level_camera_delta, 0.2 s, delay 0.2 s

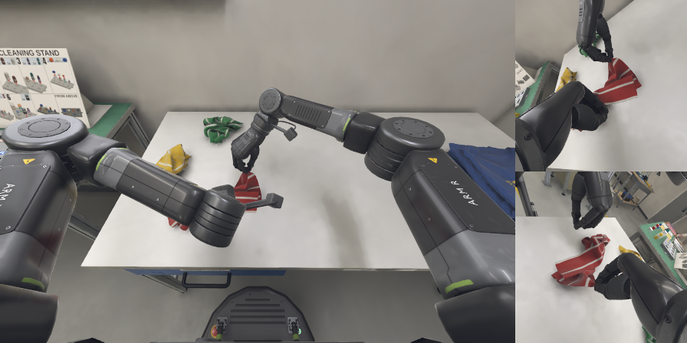R -33 465 398, 0 100 0, -87 0 -50, 0, tips 15 43 125, 19 54 125, 5 51 126, -12 47 122, -28 49 109. L -73 465 237, 1 100 0, 26 0 -96, 0, tips 14 -43 123, 21 -51 126, 4 -49 125, -13 -51 122, -27 -53 109. Base. Head 0 47. Camera 1360, 0 77 64, 100 0 0

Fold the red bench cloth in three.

R515507522500507500500t505537480i500482491m500489494r500500500l500500500 L498502500500500500543t501527501i500475501m500473501r500475500l500476500 B500500500
